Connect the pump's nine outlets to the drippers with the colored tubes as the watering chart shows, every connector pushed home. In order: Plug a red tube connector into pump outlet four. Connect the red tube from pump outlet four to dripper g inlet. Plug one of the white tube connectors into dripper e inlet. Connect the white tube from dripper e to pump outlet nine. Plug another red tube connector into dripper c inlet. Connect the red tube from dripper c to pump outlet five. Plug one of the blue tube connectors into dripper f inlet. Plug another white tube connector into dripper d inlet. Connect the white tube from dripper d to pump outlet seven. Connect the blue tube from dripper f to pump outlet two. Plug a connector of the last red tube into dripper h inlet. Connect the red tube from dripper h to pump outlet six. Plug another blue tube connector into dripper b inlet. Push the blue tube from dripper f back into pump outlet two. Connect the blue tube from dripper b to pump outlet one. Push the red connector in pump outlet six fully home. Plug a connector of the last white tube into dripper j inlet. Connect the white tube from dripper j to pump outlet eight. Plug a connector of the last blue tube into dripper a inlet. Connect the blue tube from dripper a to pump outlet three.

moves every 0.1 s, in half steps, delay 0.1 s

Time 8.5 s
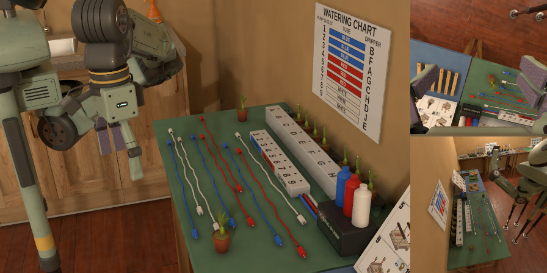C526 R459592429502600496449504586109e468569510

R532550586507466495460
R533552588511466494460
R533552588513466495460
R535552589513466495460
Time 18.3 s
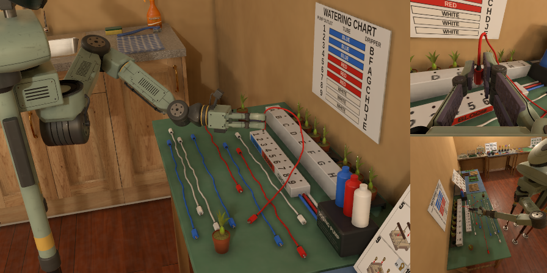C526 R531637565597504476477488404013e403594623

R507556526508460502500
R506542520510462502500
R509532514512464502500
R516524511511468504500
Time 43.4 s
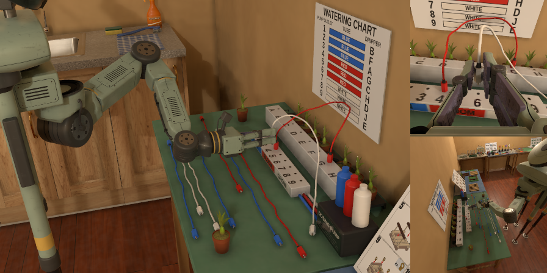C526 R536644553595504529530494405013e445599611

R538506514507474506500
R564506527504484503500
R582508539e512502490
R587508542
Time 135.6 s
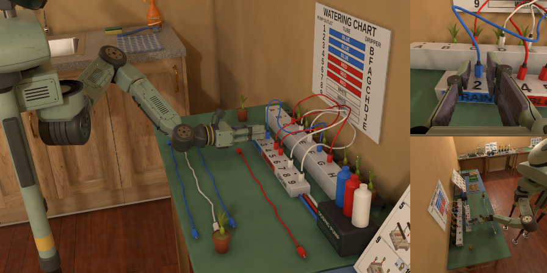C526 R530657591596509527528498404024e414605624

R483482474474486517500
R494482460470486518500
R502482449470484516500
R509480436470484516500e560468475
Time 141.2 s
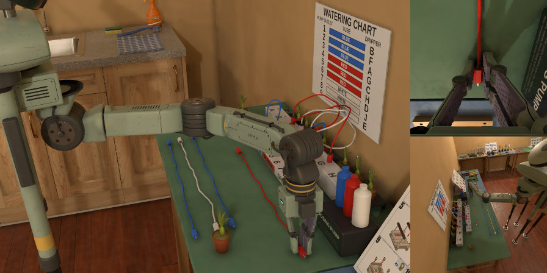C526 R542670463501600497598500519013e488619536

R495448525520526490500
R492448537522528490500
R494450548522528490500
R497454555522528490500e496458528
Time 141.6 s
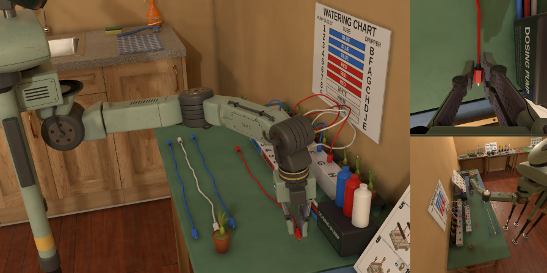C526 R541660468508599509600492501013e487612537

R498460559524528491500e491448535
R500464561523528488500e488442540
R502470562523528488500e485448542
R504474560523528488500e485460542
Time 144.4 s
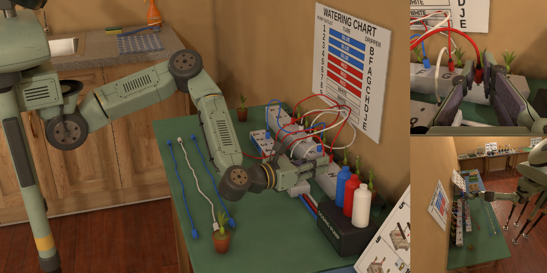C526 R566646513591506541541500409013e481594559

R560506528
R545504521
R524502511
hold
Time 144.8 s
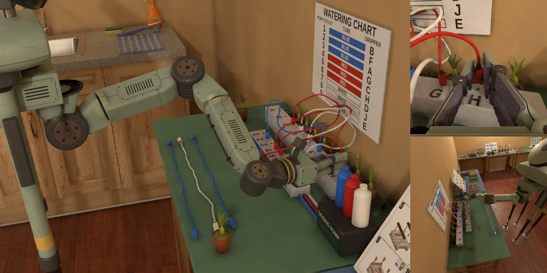C526 R577647518591506541541500409013e482600562

hold
hold
hold
R500508500
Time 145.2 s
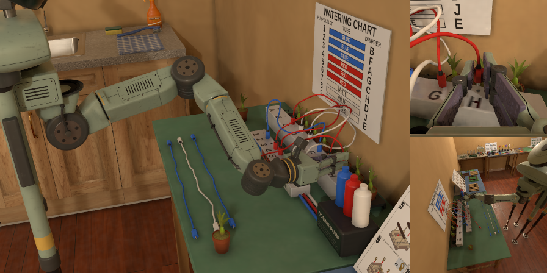C526 R578647519591507541541500409013e482600562

R500516500
R500520500
R500518500
R500518500
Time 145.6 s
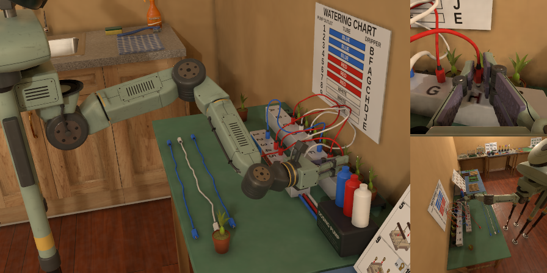C526 R578650519591507541541500409013e482602562

R502522500
R502528500
R502532500
R502528500
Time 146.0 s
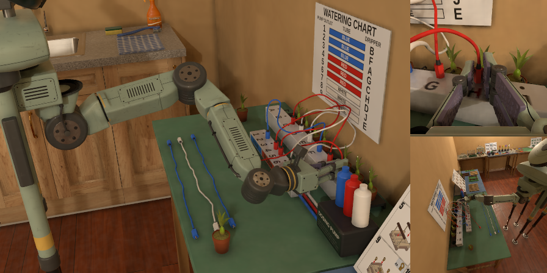C526 R578653519591505541541500409013e483604561

hold
hold
R502510502
R502496502
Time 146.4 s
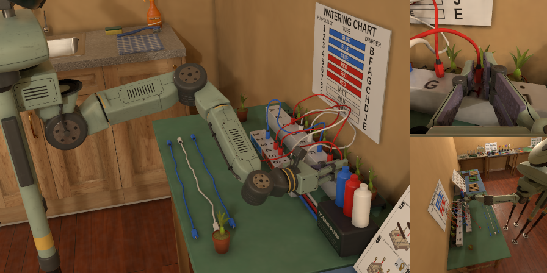C526 R578653519591504541541499409013e483605561

R502494500
hold
hold
R500498500500500498514
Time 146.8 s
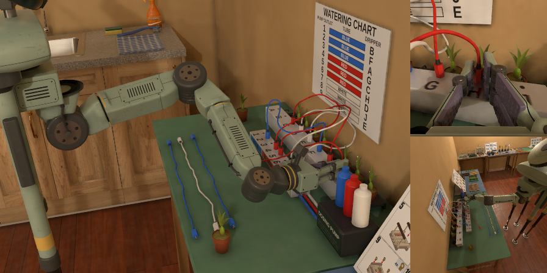C526 R578652519591507541541500409013e483604562

R500500500500500498511
hold
R496502499e498492498
R483494492
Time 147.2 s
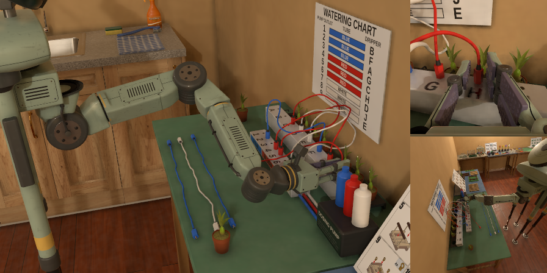C526 R578652519591507541541500409024e483604562

R464486485
R444486476
R429494469
R416496463e500486488
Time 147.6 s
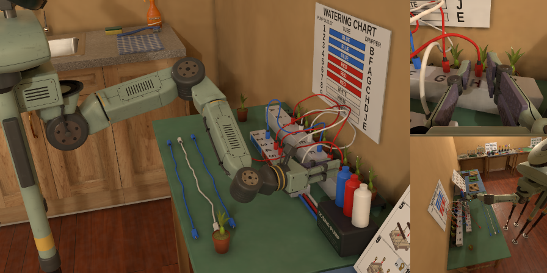C526 R569650515591507540540500408024e482601562

R408494459
R412492460498504500500
R431496470496510499500
R459496481491520496500
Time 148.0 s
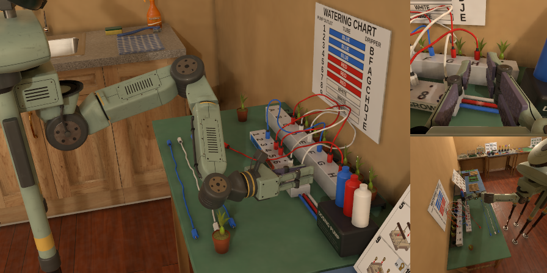C526 R550649506592507537538499407024e482599560

R482496490487528495500
R493498496487532495500
R496498497486534497500e472492566
R498498498486536497500e468510579
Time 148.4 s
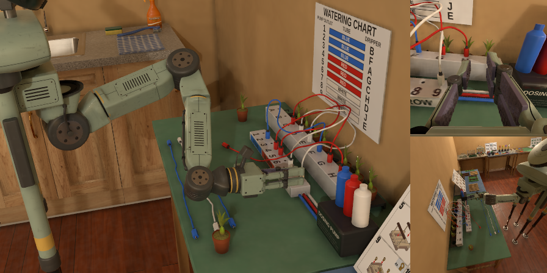C526 R546648504598506517517489402024e479596568

R498498500484536499500
R498500500486536499500
R498498500486536499500
R500498502485536501500
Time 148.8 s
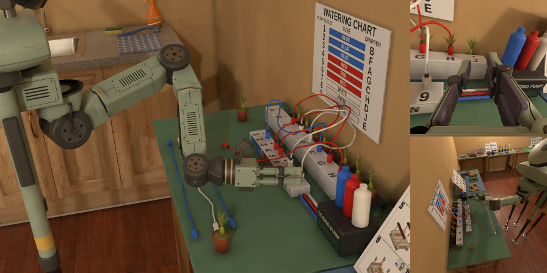C526 R546647504599506490492479403024e471596584

R499496506485536503500
R497496505487536505500
R496494507486536507500
R494492509488536510500
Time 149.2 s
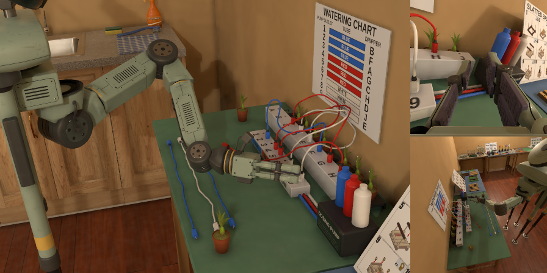C526 R545647505593506464468468411024e461595597

R491490513489536512500e437506557
R487486514491536514500e439514551
R483482515492534519500e434530556
R474474517494532521500e432538554
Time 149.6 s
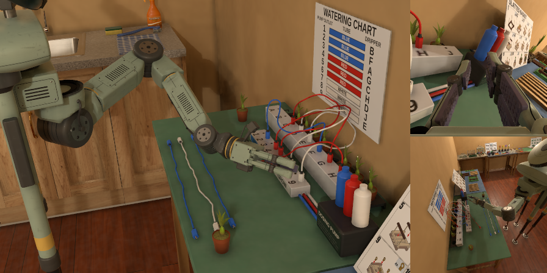C526 R543644507580511441450457424024e448597608

R467468522498532522500
R458460526501530525500
R447454528503528525500
R436448532507528526500
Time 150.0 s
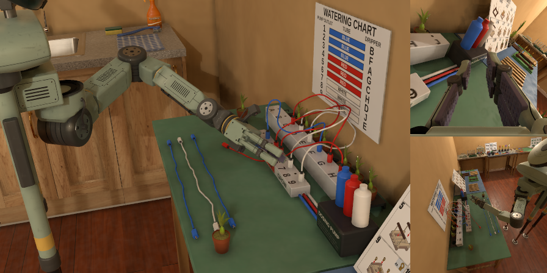C526 R534637512562523425443447437024e434604618

R429446537511526527500e443500521
R424444544513526525500e444486515
R422446552516528522500
R423448560518528520500
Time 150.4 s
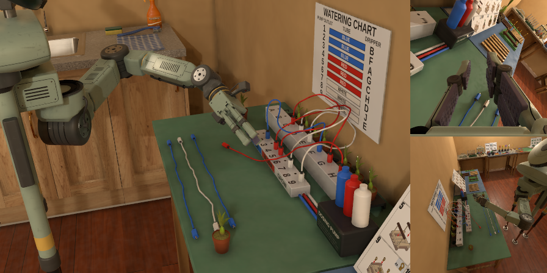C526 R521627519545538419443442442024e421602622

R429456567519528516500
R435466579522530515500
R444478585524530513500
R455490589525528509500
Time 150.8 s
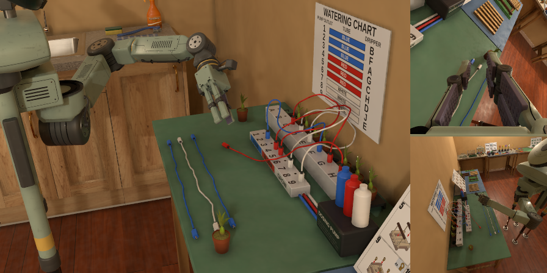C526 R505618533522554419439443445024e411598623

R466500595527528508500e497474493
R480510600527526506500e508474491
R491520604530526502500e518480491
R501530604531526500500e522486492
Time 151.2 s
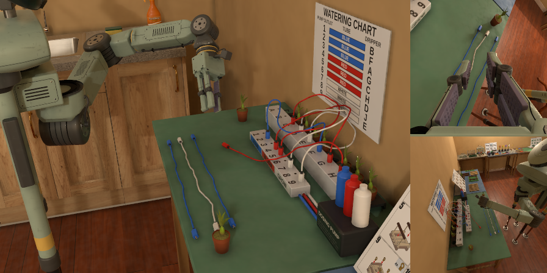C526 R497618557502572431430452447024e409593622

R510536602531524500500e526486491
R516542601533522499500
R523546599535520497500
R528548593535516497500
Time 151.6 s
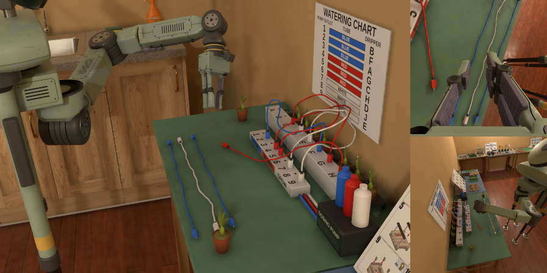C526 R499627579493586449421464450024e414591621

R531550588535514497500
R531550580538512495500
R530546571540510494500
R529540559540506494500
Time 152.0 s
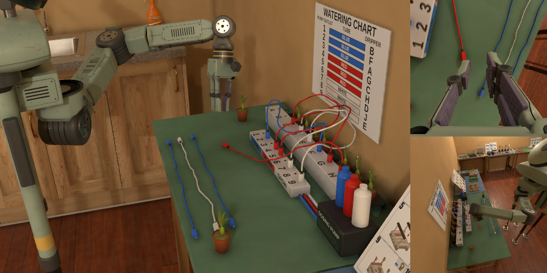C526 R504637598491596474416479451024e420590619

R525536546538504493500
R518530532538502495500
R512520521536498495500e506484491
R508510510524498495500
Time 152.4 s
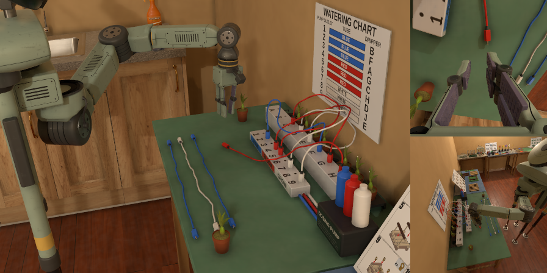C526 R508644607493600502414495449024e423586617

hold
hold
hold
R500524482498496500497
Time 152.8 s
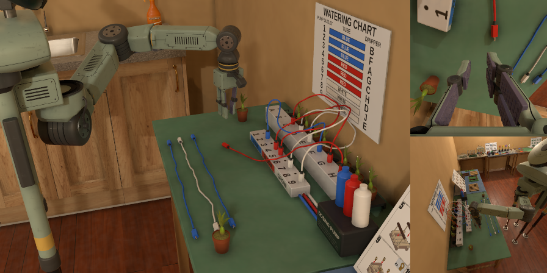C526 R509645608495599509415500448024e423585616

R497550465496492497500
R497564456495490497500
R495562454495488497500
R495558456495488497500
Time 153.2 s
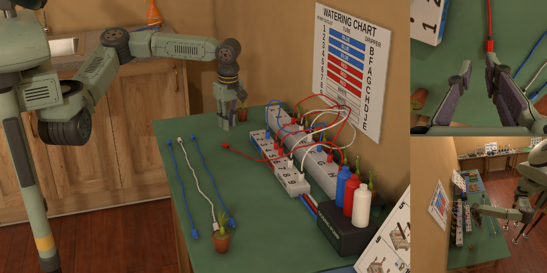C526 R509654602496600506417500444021e423589617

R497550465495492495500
R498542479496496497500
R499536494498498500500
R500528500
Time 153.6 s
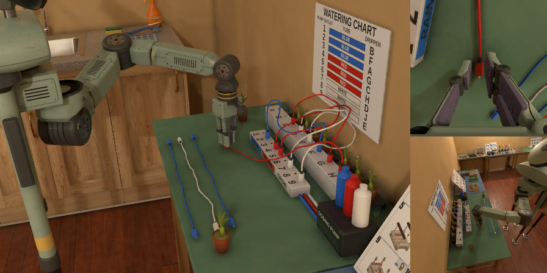C526 R508666594498600503421500439021e423594619

R500524500
hold
R500506500
R500506500500500500479
hold
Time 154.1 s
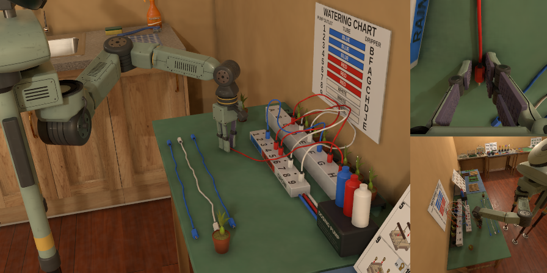C526 R508670594498600503421500438021e424596620

hold
hold
hold
hold
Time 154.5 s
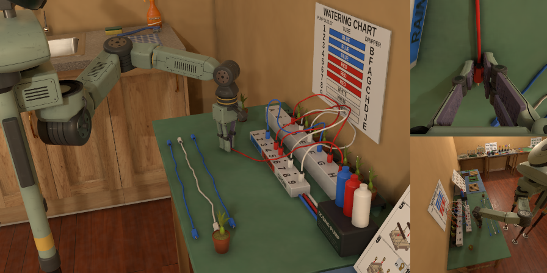C526 R508670594498600502421500439014e424596620

hold
hold
hold
hold
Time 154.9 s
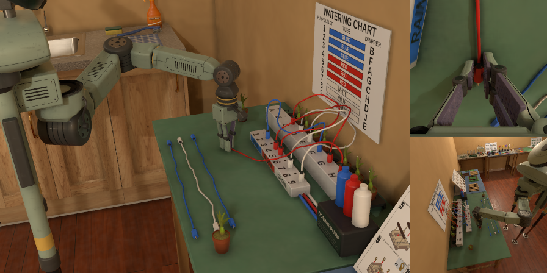C526 R508670594498600502421500439013e424596620

R502496500486502499500
R500488498469504500500
R501482496460504498500
R502478492460502498500
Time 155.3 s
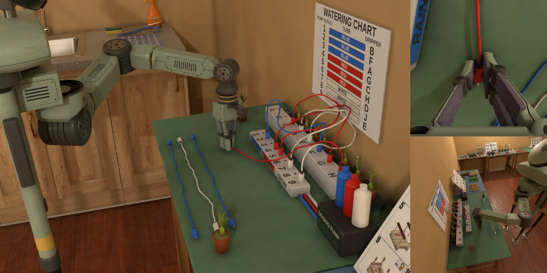C526 R508669594498600492420493440013e422599621

R502474488462502496500
R500472488462502496500
R501470486460500496500
R503468484460500496500
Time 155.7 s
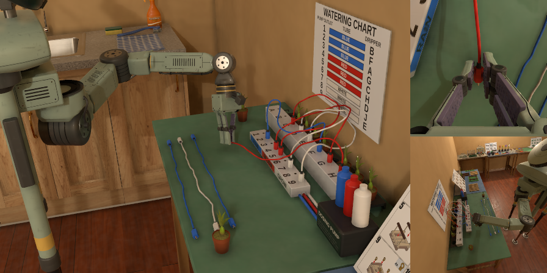C526 R508663592500593463419479445013e418608624

R506466483460498494500
R506462479460496494500
R505458475462494494500
R508454471462492494500
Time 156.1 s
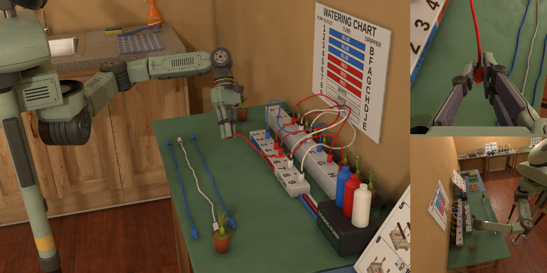C526 R509656588505578438419467452013e416617625

R510450469463490492500
R511450467463488490500
R514446462465486493500
R517442458465484493500
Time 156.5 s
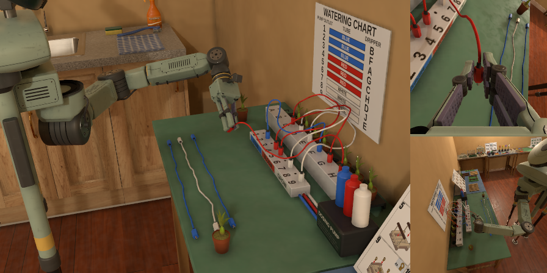C526 R511646582512561422419460456013e414625625

R520440453467480493500
R522440449469476494500
R527440446471474492500e478526500
R531444447473472492500e480520500
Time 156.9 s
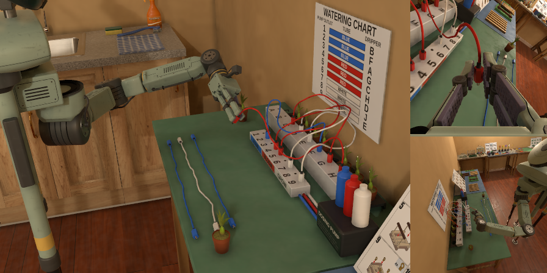C526 R516632571529537411424453456013e410631625

R533450446475470495500
R537456446476468495500
R539466447478466496500
R541478447481464494500
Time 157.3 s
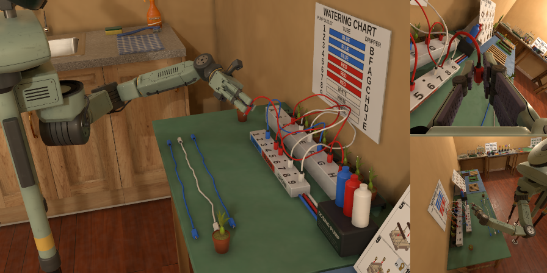C526 R522622561546521414431447450013e407635625

R540498453487462493500
R539518459492462490500
R533538470498464487500
R526554481507464487500
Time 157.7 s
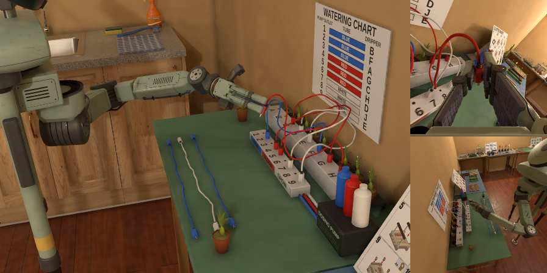C526 R532620549571507430444444439013e406631625

R518564491515466487500
R508566500521468486500
R503562505523470486500e538382485
R502556509524470491500e547406479
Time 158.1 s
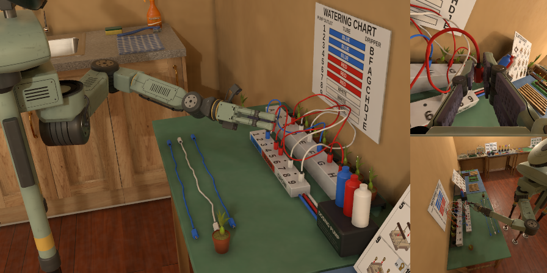C526 R536632547586504449456455422013e409612626

R502552511526470493500e557424473
R502546513526470493500e561444470
R502540513524468495500e560470475
R502536511523466497500e557506483
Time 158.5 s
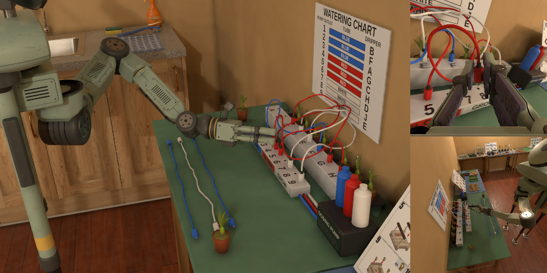C526 R536643549595504470472473408013e420596621

R504530509523466498500e558516483
R505526507520466500500
R507520507518466502500
R511518506516464501500
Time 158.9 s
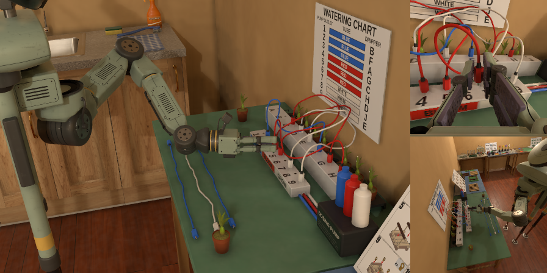C526 R537649552600506495496489401013e432597617

R519516508514468501500
R527514508510474502500
R537514508504484501500
R540514506
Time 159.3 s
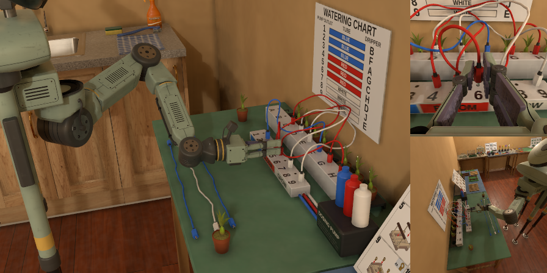C526 R540652553598506516516499401013e445602611

R526510503500500500500
hold
R500500500
hold
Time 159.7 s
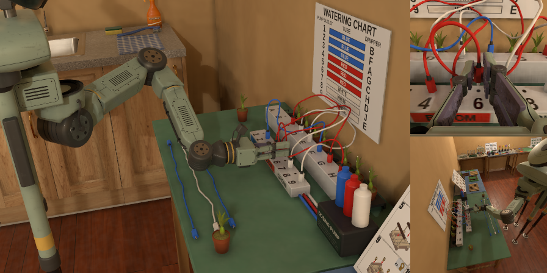C526 R546655554598506521521500402013e449604609

hold
R502508500
R500516500
R500518500
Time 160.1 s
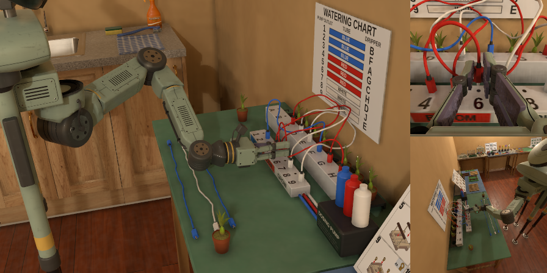C526 R546655554598506521521500402013e449605609

R500518500
R500520500
R500522500e509506494
R500526500e507508497
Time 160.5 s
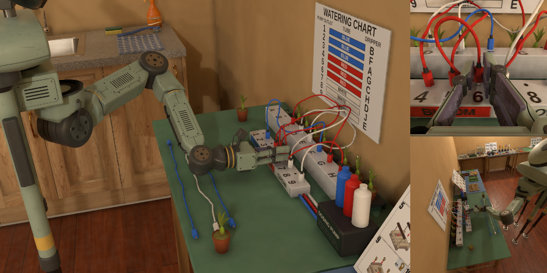C526 R546659554598505521521500402013e450608609

R500530500
R502530502
hold
R502526502
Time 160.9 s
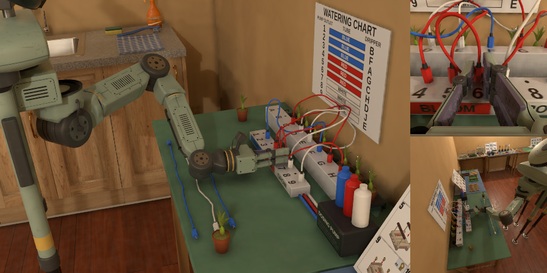C526 R546660554598502521521499402013e451610609

hold
R502524502
R502510502
R502496502
R502494500
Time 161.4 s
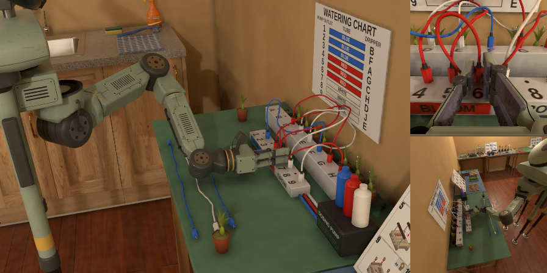C526 R546660554598503521521499402013e451609609

hold
R500496500
hold
R500498502500500500514
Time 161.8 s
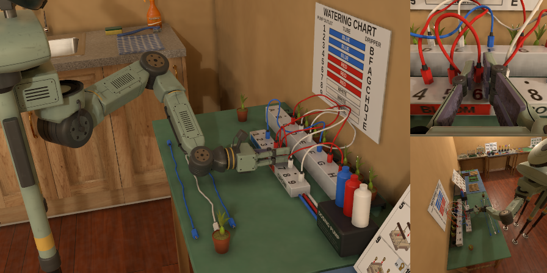C526 R546660554598506521521500402013e450608609

R500498502500500500511
R500502500
hold
R496502497
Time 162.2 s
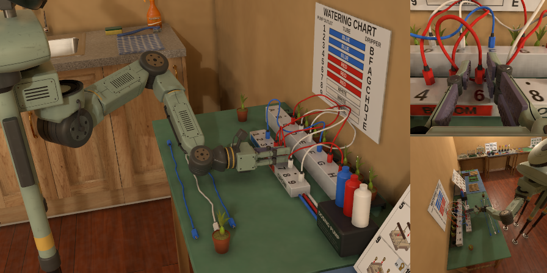C526 R546659555598506521521500402024e450607609

R481494494
R463486492
R455484491498506500500
R459486492494514501500
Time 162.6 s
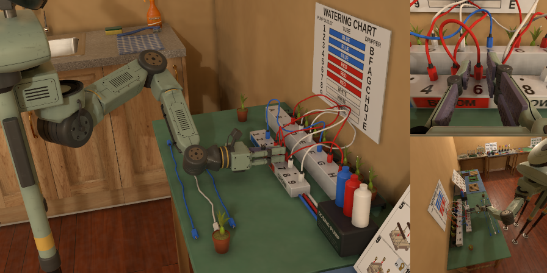C526 R541658553598506520520499402024e449606610

R471488492487524502500
R483488493483530503500e437464528
R487488493485534505500
R487488493489536506500
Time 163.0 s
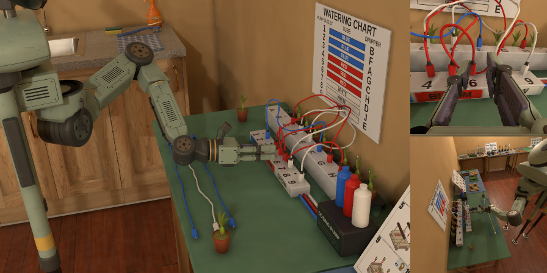C526 R535655551600509502502490401024e438601615

R485484495490538508500
R483480494492538509500
R480476496498538510500
R478472496502538513500
